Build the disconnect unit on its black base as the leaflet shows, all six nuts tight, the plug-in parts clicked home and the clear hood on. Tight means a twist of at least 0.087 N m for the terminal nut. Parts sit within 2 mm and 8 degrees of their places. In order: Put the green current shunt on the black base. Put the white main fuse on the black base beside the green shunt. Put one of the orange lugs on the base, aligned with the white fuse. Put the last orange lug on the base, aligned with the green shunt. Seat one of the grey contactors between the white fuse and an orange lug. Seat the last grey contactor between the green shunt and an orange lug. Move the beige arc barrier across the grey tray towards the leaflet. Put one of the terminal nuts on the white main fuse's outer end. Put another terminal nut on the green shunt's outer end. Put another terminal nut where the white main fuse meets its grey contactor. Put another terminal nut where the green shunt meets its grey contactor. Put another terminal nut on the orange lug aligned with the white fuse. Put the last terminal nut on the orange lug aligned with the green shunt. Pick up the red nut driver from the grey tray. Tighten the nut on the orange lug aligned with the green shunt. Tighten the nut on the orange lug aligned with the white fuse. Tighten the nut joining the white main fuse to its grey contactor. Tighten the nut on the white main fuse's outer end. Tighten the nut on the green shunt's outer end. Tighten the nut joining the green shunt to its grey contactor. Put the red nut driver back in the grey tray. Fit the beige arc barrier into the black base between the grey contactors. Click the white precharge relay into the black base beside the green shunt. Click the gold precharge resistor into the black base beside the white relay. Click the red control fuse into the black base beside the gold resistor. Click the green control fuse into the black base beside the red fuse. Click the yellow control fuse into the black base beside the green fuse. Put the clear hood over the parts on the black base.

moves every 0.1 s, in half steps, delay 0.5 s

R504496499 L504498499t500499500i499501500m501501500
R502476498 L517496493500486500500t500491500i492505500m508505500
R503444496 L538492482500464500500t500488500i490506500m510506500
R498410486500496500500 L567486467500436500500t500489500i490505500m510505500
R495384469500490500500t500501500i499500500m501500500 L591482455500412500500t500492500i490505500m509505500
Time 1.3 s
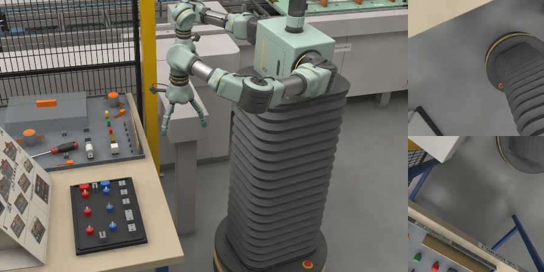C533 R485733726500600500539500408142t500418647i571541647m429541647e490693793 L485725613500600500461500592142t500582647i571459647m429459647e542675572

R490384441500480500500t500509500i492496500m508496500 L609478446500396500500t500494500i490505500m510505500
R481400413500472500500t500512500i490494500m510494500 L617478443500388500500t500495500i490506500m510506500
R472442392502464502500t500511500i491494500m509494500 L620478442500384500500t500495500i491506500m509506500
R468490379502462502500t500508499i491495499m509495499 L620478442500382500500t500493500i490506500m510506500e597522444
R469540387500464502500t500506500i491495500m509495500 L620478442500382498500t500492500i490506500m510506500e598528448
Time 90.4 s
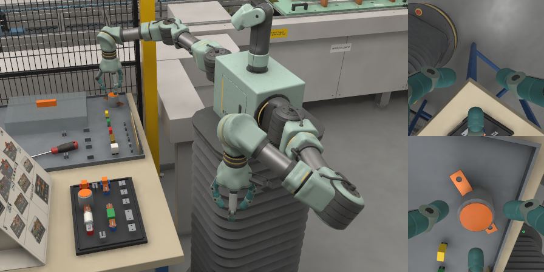C533 R406767746500600500600500493062t500461647i534520647m466519647e474694734 L523715494500600500492500400047t500532646i527484646m473484647e581686466

hold
hold
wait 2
R505520497
R507542496
R507558496
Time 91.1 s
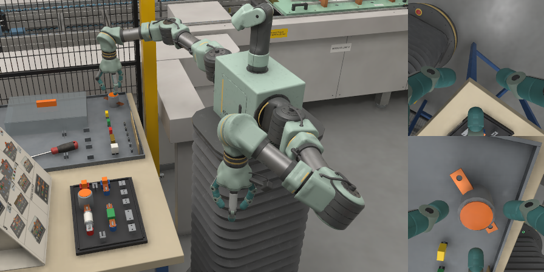C533 R406767746500600500600500493062t500461647i534520647m466519647e474693734 L523715494500600500492500400047t500532646i527484646m473484647e581686466

R505558497
R502540499498502501500
R503522501
hold
hold
hold
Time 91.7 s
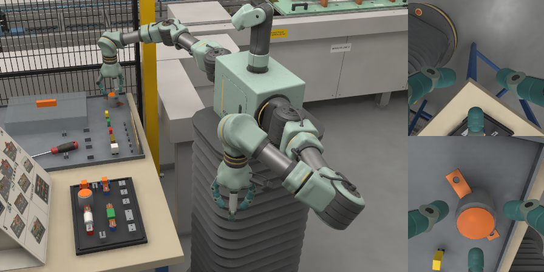C533 R406774745500600500600500493062t500461647i534520647m466519647e473695733 L523715494500600500492500400047t500532646i527484646m473484647e581686466

Rt500505500i496498500m504498500
Rt500512500i490494500m511494500
Rt500512500i490494500
Rt500504499i496497499m505497499
Rt500510496i487493495m513492494
Rt500519492i477487489m523486488
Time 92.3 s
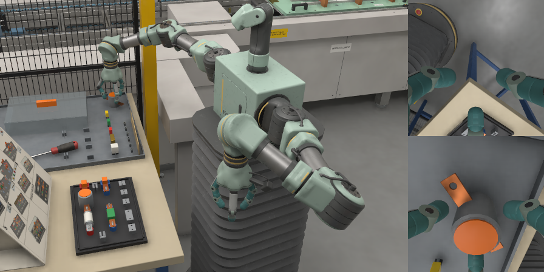C533 R406777745500600499600500492062t500461647i534520647m466519647e472695732 L523715494500600500492500400047t500532646i527484646m473484647e581686466

Rt500523490i473484485m528484485
Ri473484485m527484485
hold
R503494498
hold
hold
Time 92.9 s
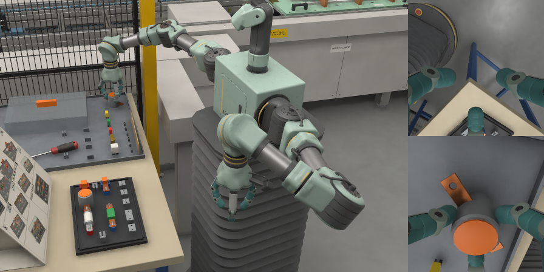C533 R406778745500600499600500492042t500471646i525515646m475514646e472695732 L523715494500600500492500400047t500532646i527484646m473484647e581686466

hold
hold
hold
R502492499
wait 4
R504466492
R507440481
R511424447500506500500
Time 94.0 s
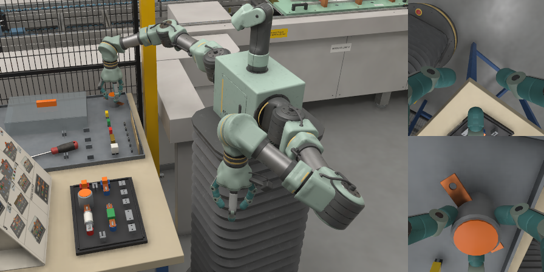C533 R406777745500600499600500492041t500471646i525515646m475515646e472695733 L523715494500600500492500400047t500532646i527484646m473484647e581686466

R514428409500512500500
R518448375500516500500m526483485
R518466358500518500500
R520482350500518500500
R520488350500518500500
R520492347500518500500
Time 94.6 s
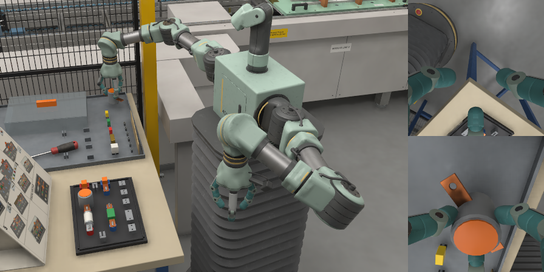C533 R407769739500600499599500490041t500471646i525515646m475515646e476693735 L523715494500600500492500400047t500532646i527484646m473484647e581686466

R522492349500518500500
R522492349499518498500
R522490349499518498500e442504464 Le498500501
R520490347499518498500e433506458
R520490347500518500500e428504450
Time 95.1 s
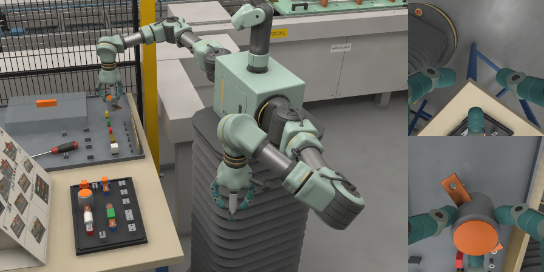C533 R410765711500600500597500478041t500471646i525515646m475514646e476693735 L523715494500600500492500400047t500532646i527484646m473484647e581686466

R520492350500518500500i474483485m526483485e422502441
R520492350500518500500
R520490350498520501500
R522490349498520501500
R523492350498520501500
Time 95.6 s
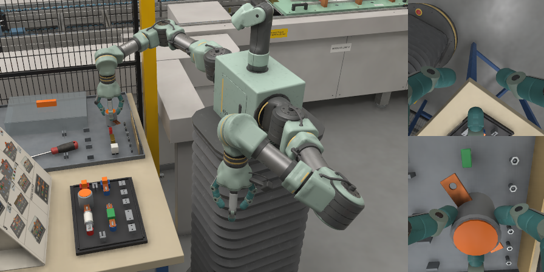C533 R413764684500600500594500467041t500471646i524515646m475514646e468694730 L523715494500600500492500400047t500532646i527484646m473484647e581686466

R520492350500518500500
R520492350499518498500
R520490350499518498500
R520490350497518499500
R523492350498518501500
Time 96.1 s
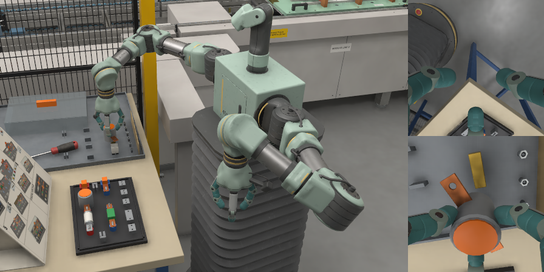C533 R417763651500600500589500454041t500471646i525514646m475514646e449695713 L523715494500600500492500400047t500532646i527484646m473484647e581686466

R521492351498518501500
R521492351500518500500
R520492350500518500500
R520494350500518500500
R520506354498518501500
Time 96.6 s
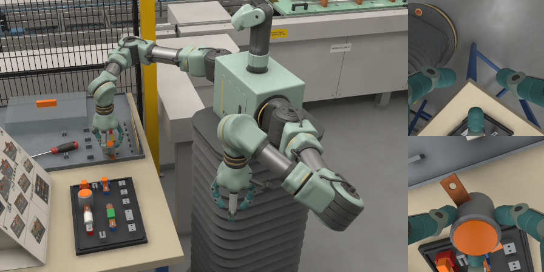C533 R420762622500600500582500443041t500471646i525514646m475514646e435698691 L523715494500600500492500400047t500532646i527484646m473484647e581686466

R519518367498516501500
R516538401498512501500i475483485m525482485
R509550438498508501500
R504542473
R503524493
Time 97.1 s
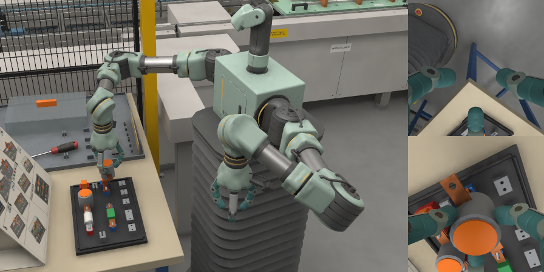C533 R424762592500600500575500434041t500471646i524514646m475514646e428701662 L523715493500600500492500400047t500532646i527484646m473484647e581686466

hold
hold
R502496503500500500500
R501496502
hold
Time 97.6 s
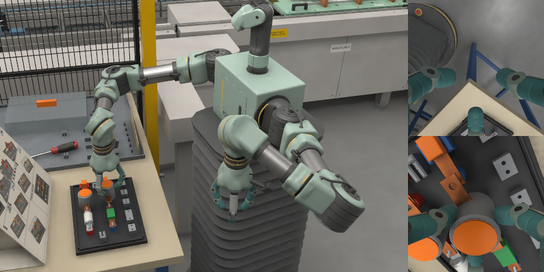C533 R426770578500600500571500429041t500471646i524514646m475514646e429707649 L523715493500600500492500400047t500532646i527484646m473484647e581686466

hold
hold
R501496504
R500496507
hold
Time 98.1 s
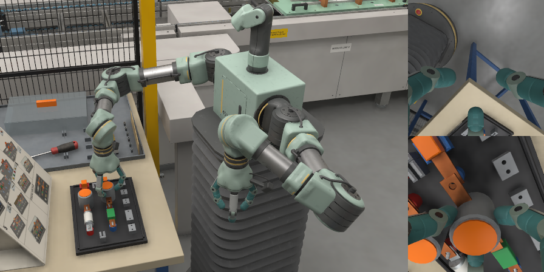C533 R426771578500600500571500429041t500471646i524514646m475514646e429707649 L523715493500600500492500400047t500532646i527484646m473484647e581686466

hold
R501502504
R502506503
R502508503
R502508503
R501508502
R499508503
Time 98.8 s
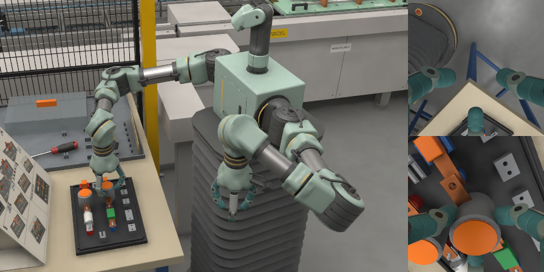C533 R426771579500600500571500429041t500471646i524514646m475514646e429707649 L523715493500600500492500400047t500532646i527484646m473484647e581686466

R499508503
R499508503
R501510502
R502508503
Rt500523490i476482486m525481485
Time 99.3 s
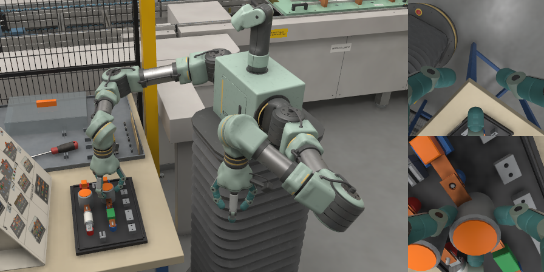C533 R426773579500600500571500429041t500471646i524514646m475514646e429709649 L523715493500600500492500400047t500532646i527484646m473484647e581686466

hold
hold
R502500503t500512496i487491494m513490494
R502500503500500500500t500501500i499500500m501500500
Rt500499500i501501500m499501500
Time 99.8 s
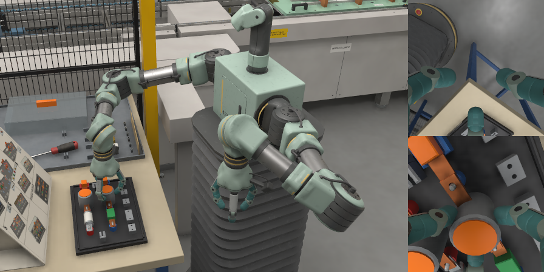C533 R425776579500600500571500429041t500471646i524514646m475514646e430710649 L523715493500600500492500400047t500532646i527484646m473484647e581686466

Rt500498500i502501500m498501500
Rt500497500i503501500m498501500
Rm498501500
hold
Ri501501500
R501482504t500499500i501501500m499501500
R501456504i501501500m499501500
R501430523500494500500t500499500i501501500
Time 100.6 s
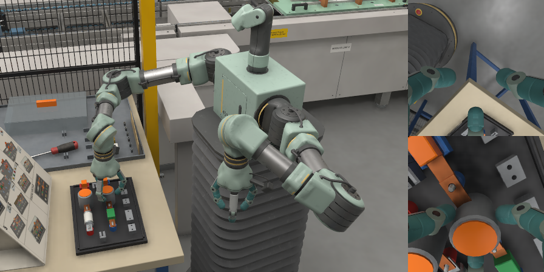C533 R426776579500600500571500429047t500468646i527515646m472516646e430710649 L523715493500600500492500400047t500532646i527484646m473484647e581686466

R507416553500486500500
R511424592500474500500t500508500i493496500m507496500
R513444621500466500500t500512500i491494500m510494500
R516468639500462500500t500511500i491494500m510494500
R517484645500460500500t500505498i493496498m507496498
R518492646500460500500t500502500i498499500m502499500
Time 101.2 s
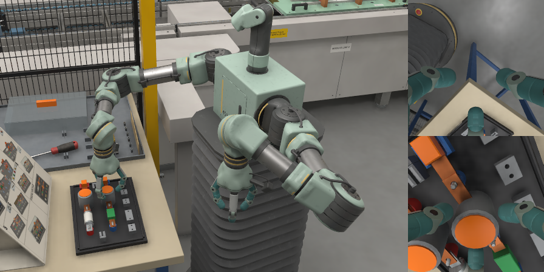C533 R426770580500600500572500430052t500466646i529517646m470517646e429705652 L523715493500600500492500400047t500532646i527484646m473484647e581686466

R518496646502458499500t500505499i494497498m506496498
R518498646502458499500t500513495i486492493m515492493
R517498648502458499500t500501500i498499500m502499500
R517498648500458500500t500495502i504503503m495503503e569476632
R517498648500458500500
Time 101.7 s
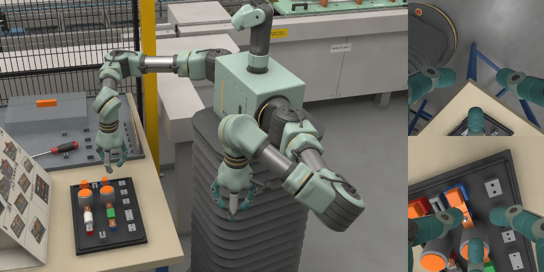C533 R428761603499600500586501448029t500477646i520511645m481511646e431699677 L523715494500600500492500400047t500532646i527484646m473484647e581686466

R518498646500460500500m495503502
R518498646502460499500
R518498646502460499500i501500500
R518498646502458499500
R517504645500458500500
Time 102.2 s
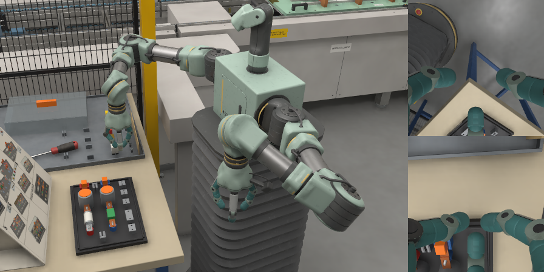C533 R431761632499600500597501475022t500480646i516509645m484509646e443695704 L523715494500600500492500400047t500532646i527484646m473484647e581686466

R518512642500458500500
R516528624500464500500
R514544597501472502500
R509546561501482502500
R505532533
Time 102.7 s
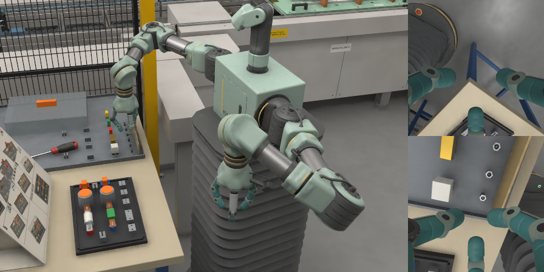C533 R434761661500600500600500502028t500478647i519511647m481511647e464693727 L523715494500600500492500400047t500532646i527484646m473484647e581686466

hold
hold
hold
hold
hold
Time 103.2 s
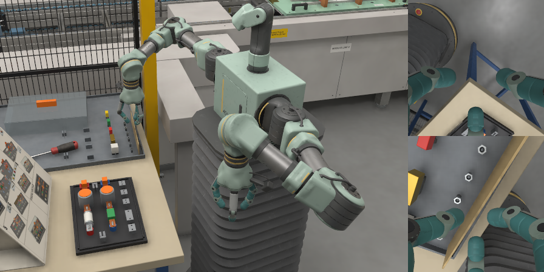C533 R437768681500600499597501523028t500478647i519511647m481511647e479693736 L523715494500600500492500400047t500532646i527484646m473484647e580686466

hold
R503500501
hold
hold
hold
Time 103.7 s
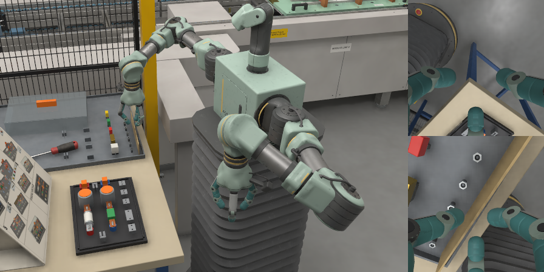C533 R437769682499600500597501523028t500478647i519511647m481511647e479693737 L523715494500600500492500400047t500532646i527484646m473484647e580686466

hold
R502518499502500499500
R502538496
R502552496
R502552496
R503536501
hold
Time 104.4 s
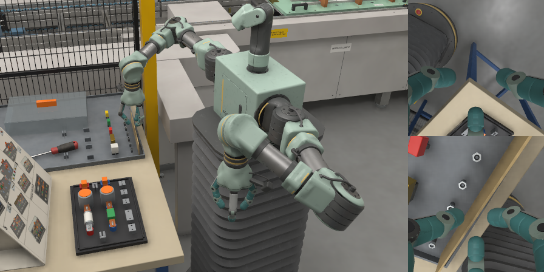C533 R437769682499600500597501523028t500478647i519511647m481511647e479693736 L523715494500600500492500400047t500532646i527484646m473484647e580686466

R503504501500500500500
hold
hold
Rt500505500i496498500m504497500
hold
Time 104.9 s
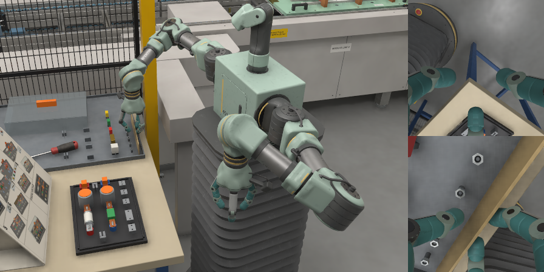C533 R437778682500600500597500523028t500478647i519511647m481511647e476694735 L523715494500600500492500400047t500532646i527484646m473484647e580686466

Rt500505500i496498500m504497500
Rt500505500i496497500m505498500
Rt500505500i496497500m505498500
Rt500505500i496497500m505498500
Rt500505500i495498500m505497500
Rt500505500i495498500m505497500
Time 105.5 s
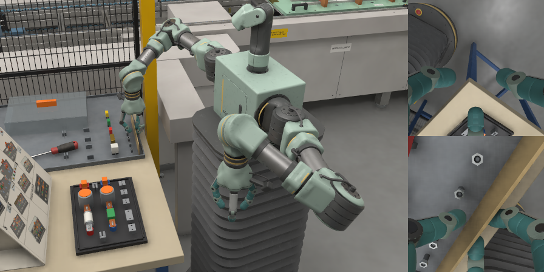C533 R437779682500600500597500523020t500482647i516509647m484509647e476694735 L523715494500600500492500400047t500532646i527484646m473484647e580686466

Rt500503500i495497500m505497500
Rt500500499i495497499m505496499
Ri494496499m505496499
Rt500511495i489493493m512492492
Rt500520489i480488484m521487483
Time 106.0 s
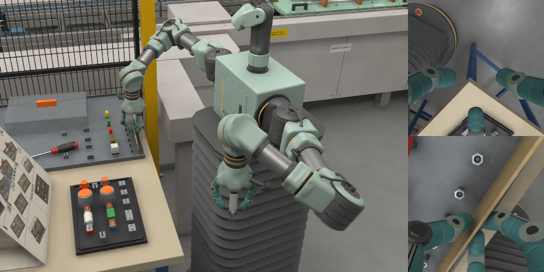C533 R437778682500600500597500523007t500489647i511506647m490506647e476694735 L523715494500600500492500400047t500532646i527484646m473484647e580686466

Rt500526484i473484475m528484474
Rt500524485i474484477m527484476
hold
R503492501
R503468501
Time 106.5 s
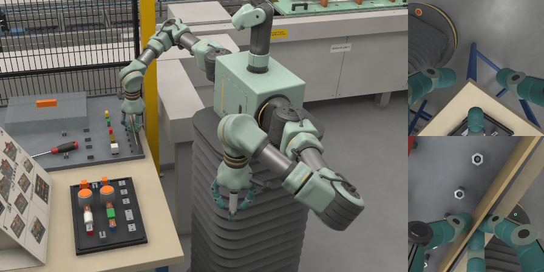C533 R437778682500600500597500523001t500489647i506504647m494504647e476694735 L523715494500600500492500400047t500532646i527484646m473484647e580686466

R498438497500502500500
R482410483497514499500
R459396465496528498500
R432412442493546497500
R410438423493560497500
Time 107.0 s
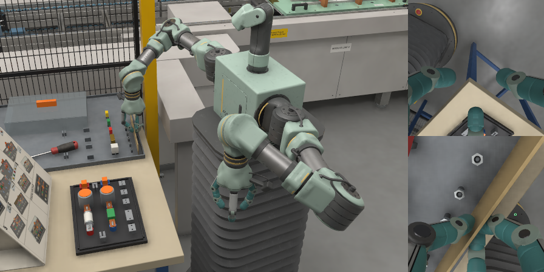C533 R437778682500600500597500523000t500491646i505504646m495504646e476694735 L523715494500600500492500400047t500532646i527484646m473484647e580686466

R397466410492570496500e392494425 Le498500501
R391484405494574494500
R391492405494576494500
R391494405494576494500
R391496405493576493500
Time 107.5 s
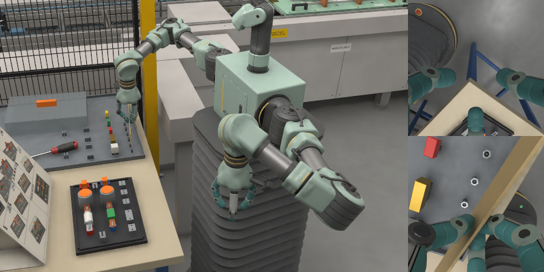C533 R430762676501600498600499508000t500491646i505504646m495504646e470693731 L524715494500600500492500400047t500532646i527484646m473484647e580686466

R391496405493574493500
R391498405493574490500
R391498405494574492500
R391502405493576490500
R391506405493574490500
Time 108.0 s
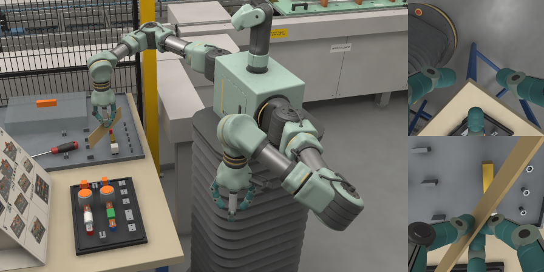C533 R408760658503600493591494459000t500491646i505504646m495504646e450693714 L523715494500600500492500400047t500532646i527484646m473484647e581686466

R397528410495570489500
R408548420496562491500
R436568444498546494500
R462574468499528498500
R486556490
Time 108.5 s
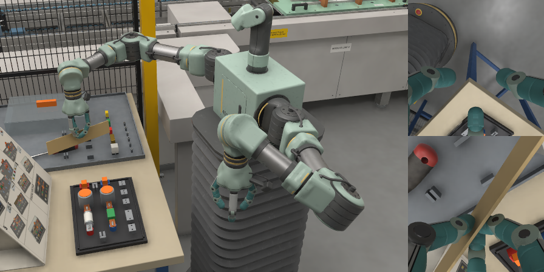C533 R386760639505599487559486420000t500491646i505504646m495504646e435696691 L523715494500600500492500400047t500532646i527484646m473484647e581686466

hold
hold
hold
R503498501
hold
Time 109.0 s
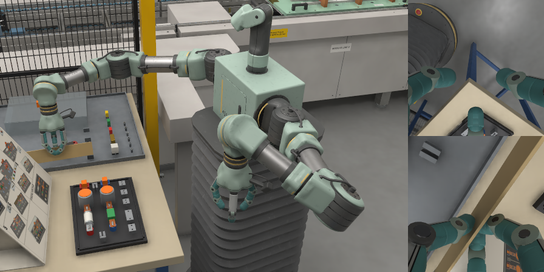C533 R371771625506598483527482405000t500491646i505504646m495504646e430704669 L523716493500600500492500400047t500532646i527484646m473484647e581686466

R502500499
R503504501499500498500
R503508501
R503512501
R503512501
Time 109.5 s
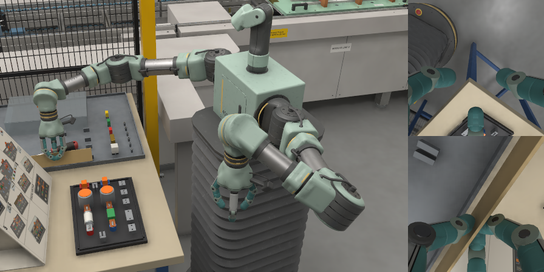C533 R371774625505598483526482405000t500491646i505504646m495504646e430705669 L523715494500600500492500400047t500532646i527484646m473484647e581686466

R503512501
R504512502
R504512502
R504512502
R501512502500500500500
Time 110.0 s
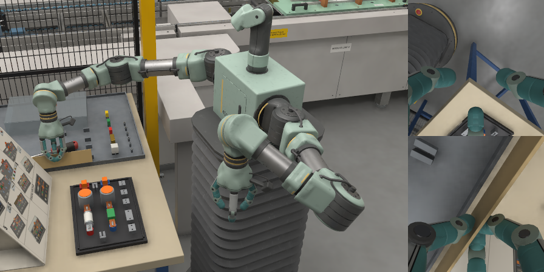C533 R371775625506598482526481405000t500491646i505504646m495504646e430705668 L523715494500600500492500400047t500532646i527484646m473484647e581686466

R501510502
R503510501
R504508502
R504506502
R504504502
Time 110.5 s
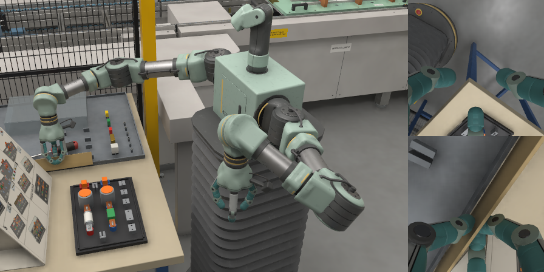C533 R371778625506598482526481405000t500491646i505504646m495504646e430707667 L523715494500600500492500400047t500532646i527484646m473484647e581686466

hold
hold
R503498501
hold
hold
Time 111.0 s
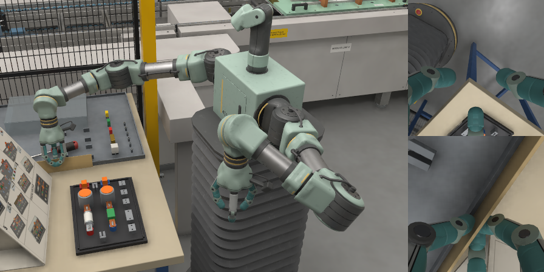C533 R371780625506598482526481405000t500491646i505504646m495504646e430708666 L523715494500600500492500400047t500532646i527484646m473484647e581686466

hold
R504498502
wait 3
Rt500512493i486491490m514491490
Rt500499500i499500500m501500500
R504498502t500499500i501501500m499501500
Rt500498500i502501500m498501500
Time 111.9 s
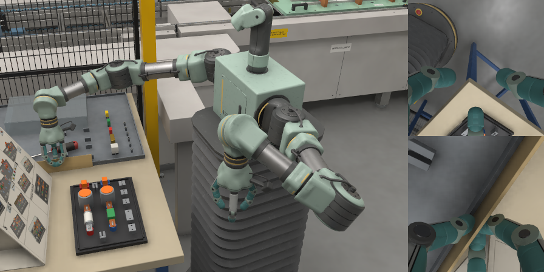C533 R371780625506598482526481405000t500491646i505504646m495504646e430708666 L523715494500600500492500400047t500532646i527484646m473484647e581686466

Rt500497499i503501499m497501499
Rt500492500i507503500m492504500
Rt500487500i511505500m489506500
Rt500491500
Rt500496500m494503500
Rt500501500m497501500
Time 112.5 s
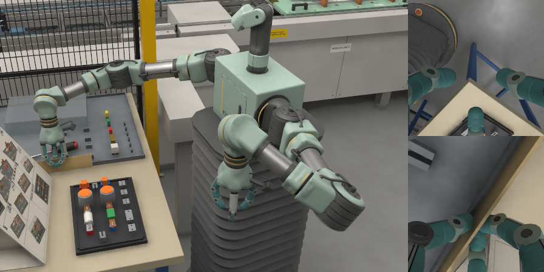C533 R371780625506598482526481405004t500488647i508506646m493506647e430708666 L523715494500600500492500400047t500532646i527484646m473484647e581686466

R502484503
R501462509
R506440516504500502500
R513430523511500502500
R526436528521500506500
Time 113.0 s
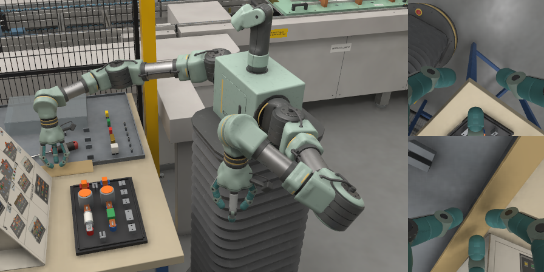C533 R371780625506598482526481405027t500476646i518510646m482511646e430708666 L523715494500600500492500400047t500532646i527484646m473484647e581686466

R539452534530500509500
R542472530528500510500
R531486521520500508500
hold
hold
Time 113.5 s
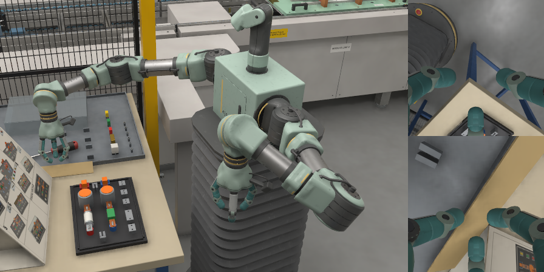C533 R371774627505599484526483405028t500478647i519511646m481511646e430704670 L523715494500600500492500400047t500532646i527484646m473484647e581686466

hold
hold
Rm499500500
Rt500492503i508505503m492504503
Rt500475506i524514506m476514506
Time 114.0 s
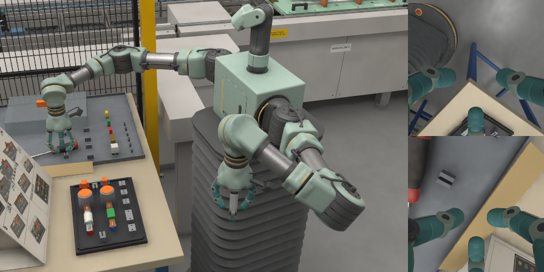C533 R377768632500600499527499404028t500478647i519511646m481511646e431698677 L523715494500600500492500400047t500532646i527484646m473484647e581686466

Rt500455503i538522503m462522503
Rt500452497i541524498m457525497
Rt500467495i532519494m468518494
Rt500482496i518511495
Rt500491498
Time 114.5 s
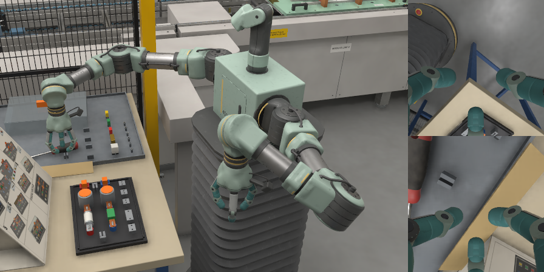C533 R377768632500600500527500404046t500469650i527515650m473516650e431698677 L523715494500600500492500400047t500532646i527484646m473484647e581686466

hold
R507496503500498500500t500504500i497498500m503499500
R527498511502488499500t500514500i490494500m511494500
R550500522502476499500i490494500
R578504534500462500500t500510499i491494499m509494499
